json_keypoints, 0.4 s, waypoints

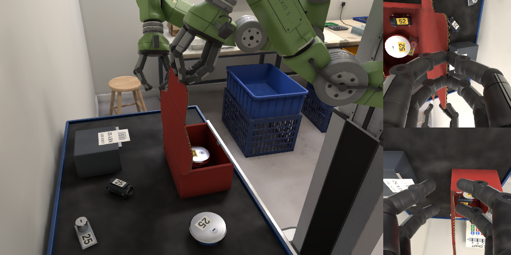R 548 -197 166, 9 47 -88, -100 2 -9, 25, tips 18 -22 145, 18 20 145, -18 19 145, -18 -19 145. L 521 16 283, 46 -1 -89, 89 0 46, 0, tips 18 4 146, 18 -7 147, -18 -6 146, -18 5 146. Base. Camera 671 582 518, -24 -81 -53, -96 28 2
{"right": {"points": [538.0, -253.7, 271.7, 570.9, -197.8, 168.2, 525.8, -197.0, 164.2], "thumb": [18.1, -21.5, 145.2], "index": [18.4, 19.8, 145.1], "middle": [-18.4, 19.1, 144.6], "ring": [-18.4, -19.2, 144.7]}, "left": {"points": [466.7, 16.7, 390.2, 530.3, 16.1, 288.0, 512.5, 16.0, 278.8], "thumb": [18.1, 4.5, 146.3], "index": [18.4, -7.1, 146.8], "middle": [-18.4, -5.7, 145.6], "ring": [-18.4, 4.9, 145.9]}, "base": [0.0, 0.0, 0.000]}

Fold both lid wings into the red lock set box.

{"right": {"points": [538.6, -253.4, 271.6, 574.4, -197.7, 168.3, 523.5, -196.8, 163.8], "thumb": [18.1, -23.5, 146.2], "index": [18.4, 23.8, 146.1], "middle": [-18.4, 23.1, 146.6], "ring": [-18.4, -23.2, 146.7]}, "left": {"points": [413.4, 15.0, 345.6, 488.4, 15.2, 251.4, 471.8, 15.2, 240.3], "thumb": [18.1, -3.6, 143.7], "index": [18.4, 3.6, 142.6], "middle": [-18.4, 0.3, 143.2], "ring": [-18.4, -2.8, 143.3]}, "base": [0.1, 0.0, 0.000]}
